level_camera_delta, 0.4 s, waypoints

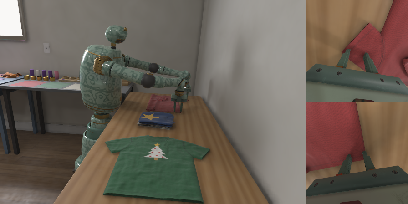R 208 487 1365, 0 100 0, 100 0 -8, 35. L 299 485 1675, 1 100 -1, -100 1 7, 42. Base. Camera 501, 1 30 95, 100 -5 0

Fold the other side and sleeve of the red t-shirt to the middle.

R498503500500500500500 L499502500500500501500 B500500500
